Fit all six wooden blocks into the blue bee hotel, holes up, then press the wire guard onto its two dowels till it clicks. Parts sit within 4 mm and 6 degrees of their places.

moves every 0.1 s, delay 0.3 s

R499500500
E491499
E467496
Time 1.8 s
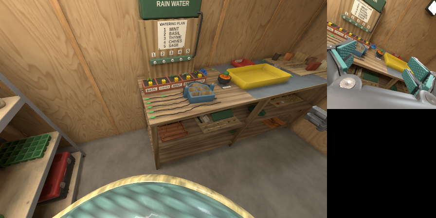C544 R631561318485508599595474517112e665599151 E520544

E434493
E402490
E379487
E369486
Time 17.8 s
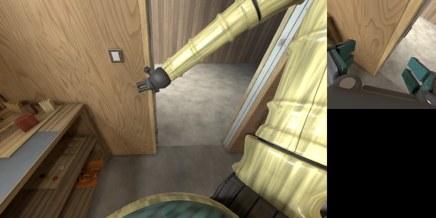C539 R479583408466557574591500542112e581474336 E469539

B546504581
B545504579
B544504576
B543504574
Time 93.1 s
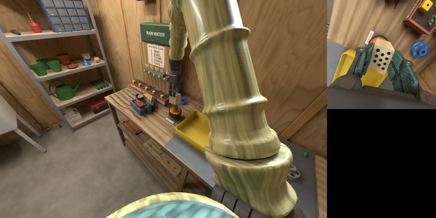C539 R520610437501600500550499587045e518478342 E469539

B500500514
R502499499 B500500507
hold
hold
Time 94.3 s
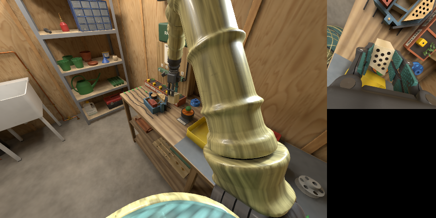C539 R516610440500600500553500585045e514480344 E469539

R457505532501511500500
R456505532501511500500e479532517
R457504532501511501500e481534518
R457504532501511501500e480536518
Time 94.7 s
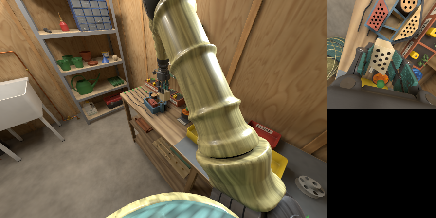C539 R498612453501600500565499576045e501492350 E469539

R458504531501510500500
R462506528501509500500
R471515522501507501500
R481524515501505501500
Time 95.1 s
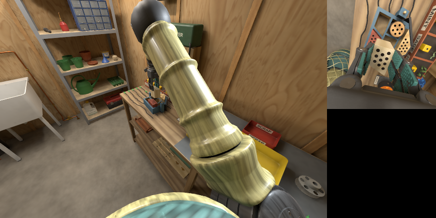C539 R477615468501600500578499563045e489512360 E469539

R492528507
R498525502
R500515499
hold
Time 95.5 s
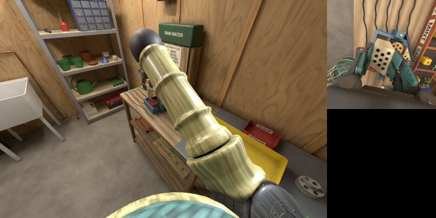C539 R465623477501600500583499555045e486525365 E469539

hold
R501504499500501500500
R500509499
R500511499
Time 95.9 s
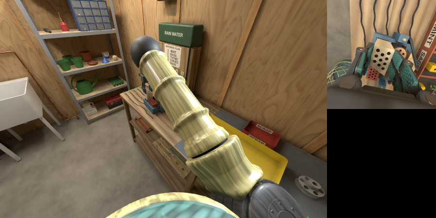C539 R465629477500600501583499555045e486527366 E469539

R500511499
R500516499
R500520500
R500519500
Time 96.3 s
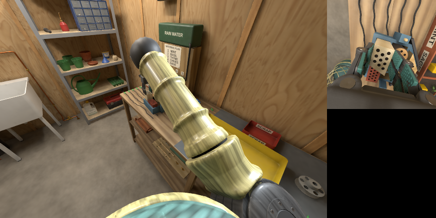C539 R465632477500600501584499554045e485528367 E469539

R500514500
R500507499
hold
hold
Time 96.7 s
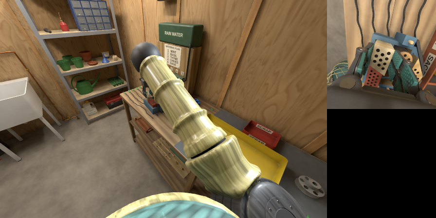C539 R465641477500600501584500554045e485533368 E469539

hold
hold
R500499500500500500510
R500497500
R500488499
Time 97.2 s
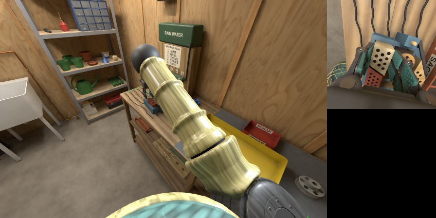C539 R465642477500600501584499554045e485534369 E469539

R500475498
R502462494500497500500
R504458488500494500526
R508470476500489500500
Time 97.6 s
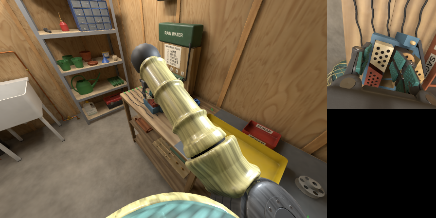C539 R465638476500600501584499554055e485530367 E469539

R512487466500483500500
R514497462499481500500
R514499462499481499500
R514500462499481499500
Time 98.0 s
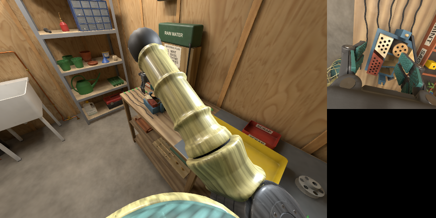C539 R468625469500600502576499565081e487514360 E469539

R513499463499481500500
R513499464499481500500
R512500467500483500500
R509500474500487500500
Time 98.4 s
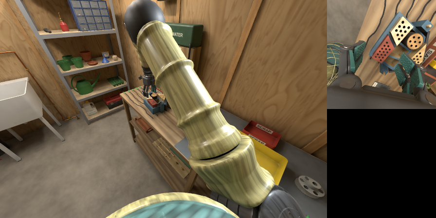C539 R474624455500600501558499582081e489503353 E469539

R507499482499491500500
R503500490499495499500
hold
hold
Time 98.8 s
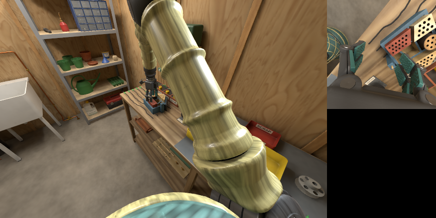C539 R480624441500600502534499594081e495491347 E469539

hold
hold
hold
hold
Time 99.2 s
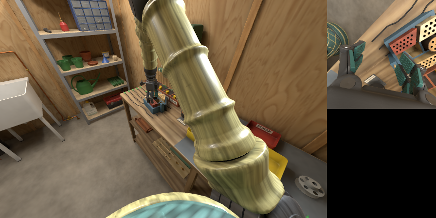C539 R480624439501600501531499595081e495491346 E469539

R500500501
hold
R500500500
hold
hold
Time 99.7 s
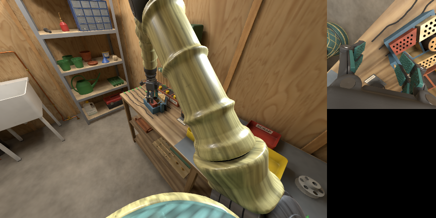C539 R480624439501600501532499595081e495491346 E469539

B500500499
B500500494
B500500486
B500500478
B500500471
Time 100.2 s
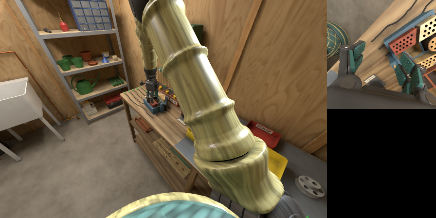C539 R480624439501600501532499595081e495491346 E469539

R501500500 B500500464
R501500500 B500500457
B500500450
R502499500 B500500444
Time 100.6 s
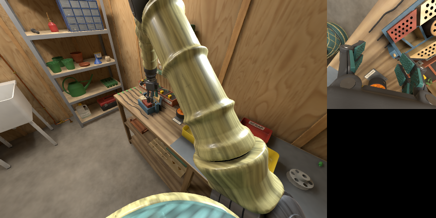C539 R480624439501600501532499595081e497491346 E469539

B500500439
B500500435
B500500430
B500500426
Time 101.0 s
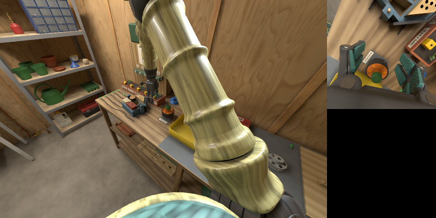C539 R481624439501600501532499595081e499491347 E469539

R501499499 B500500422
B500500420
B500500418
B500500417
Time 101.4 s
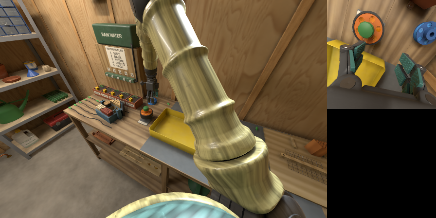C539 R481624439501600501532499595081e496491346 E469539

B500500416
B500500416
B500500417
R500500499 B500500419
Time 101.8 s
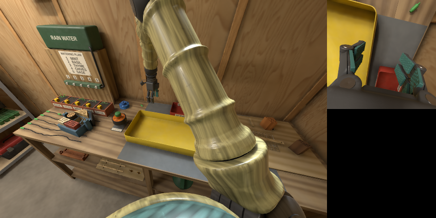C539 R481624439501600501532499595081e500491347 E469539

B500500421
B500500424
B500500427
B500500431
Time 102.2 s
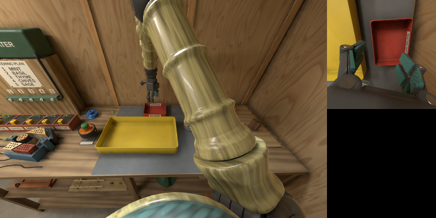C539 R481624439500600501532499595081e499491347 E469539

R499499500 B500500436
B500500441
R499500499500500500500 B500500446
R499500499 B500500452
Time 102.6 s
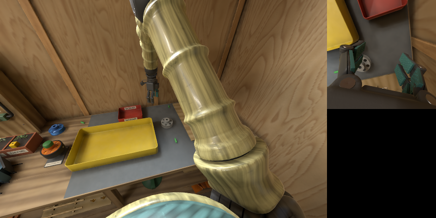C539 R481624439500600501532499595081e496491346 E469539

B500500459
R498499499 B500500466
B500500473
B500500481
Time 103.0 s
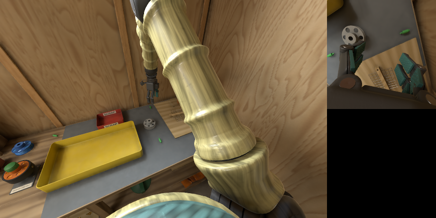C539 R481624439500600501532499595081e496491346 E469539

R499500500 B500500488
R498500500
hold
hold
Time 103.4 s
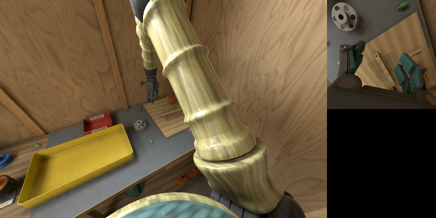C539 R480624439500600501532499595081e496491346 E469539

hold
hold
R504500505500497500500
R509501510500493500500
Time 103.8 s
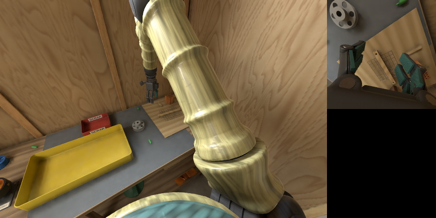C539 R480624439500600501532499595081e495491346 E469539

R515502516500490500500
R519502521500487500500
R522502525500485500500
R523503527500484500500
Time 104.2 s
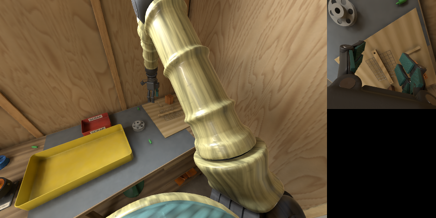C539 R483625442500600501525499597081e499492350 E469539

R524503528500483500500
R524502528500483500500
R524502527500483500500
R524502527501483501500
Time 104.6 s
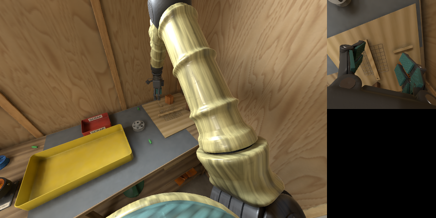C539 R492626453500600500502500600081e510497359 E469539

R524502527501483501500
R525503527500483500500
R525503528500483500500
R523503528501483500500e526520517
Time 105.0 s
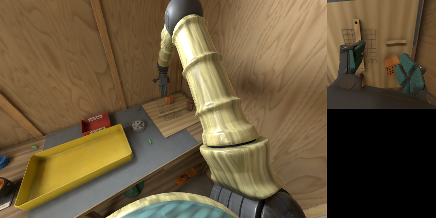C539 R503627466500600500476500597081e522504367 E469539

R521508525501485500500
R518514521501487500500
R511521512500492500500
R505522505500497500500
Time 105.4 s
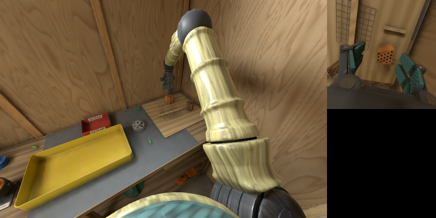C539 R513628478500600500452500588081e532513375 E469539

R500513501
hold
hold
hold
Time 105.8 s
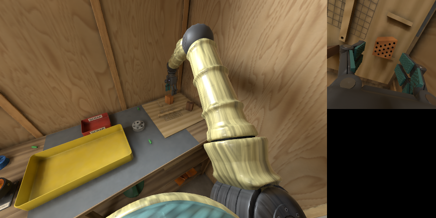C539 R518637483500600499443500582081e534521379 E469539

hold
hold
R500499499
R501499499
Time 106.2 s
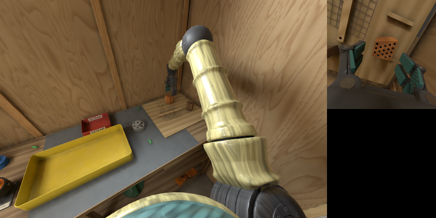C539 R518637483500600500443500582081e534520379 E469539

hold
hold
hold
R496508499501499499500
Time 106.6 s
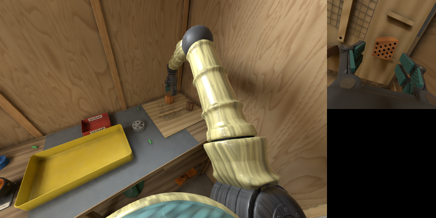C539 R518637483500600500443500582081e534520379 E469539

R494516499501499499488
R495518500501500499500
R497514500
R499508499
hold
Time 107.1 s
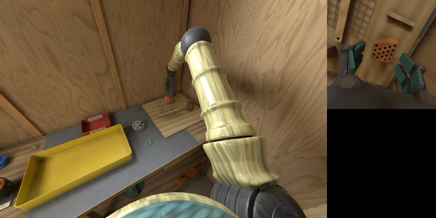C539 R517642483501600501443500582075e532523380 E469539

hold
R499499500500500500481
hold
hold
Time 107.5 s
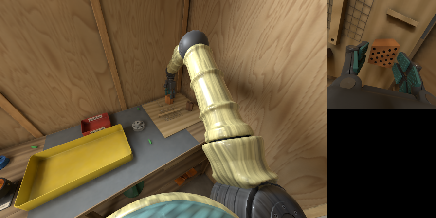C539 R516645483501600501443500582069e532524380 E469539

R500500499
hold
hold
R500488499
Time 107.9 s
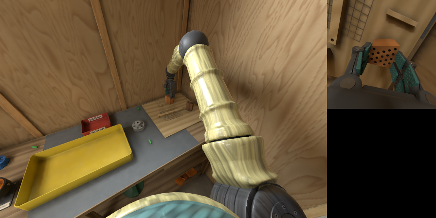C539 R516645483501600501443500582055e532524381 E469539

R499475499
R499460500
R499452498
R499447495500497500500
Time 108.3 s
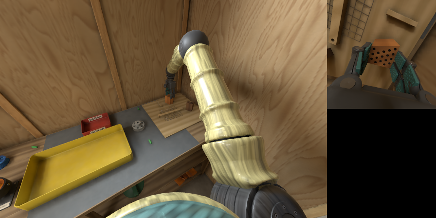C539 R516642482501600501443500582055e532521379 E469539

R499449490500494500500e509469483
R498459480500490500500e512466481
R497471471499485500500
R496484467499482500500
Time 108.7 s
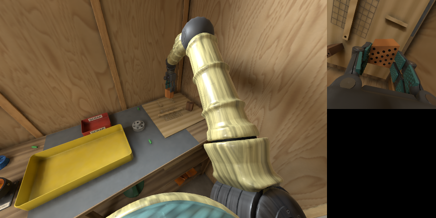C539 R516622481501600502440499580055e534509373 E469539

R496494466499481500500
R496500466499482500500
R496500466499482500500
R496499466500481500500
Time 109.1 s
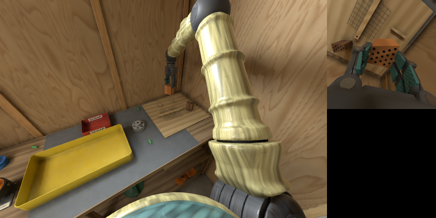C539 R515611470501600502424499565055e540496364 E469539

R496498466500481500500
R497498468499483500500
R497499471499485500500
R497500477499488500500
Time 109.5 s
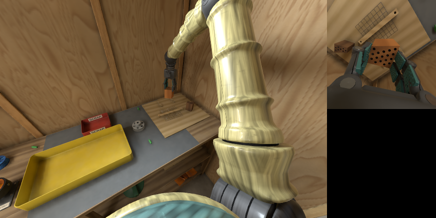C539 R513611455500600502409500541055e545487357 E469539

R497499483499491500500
R499499491500495500500e508498497
hold
hold
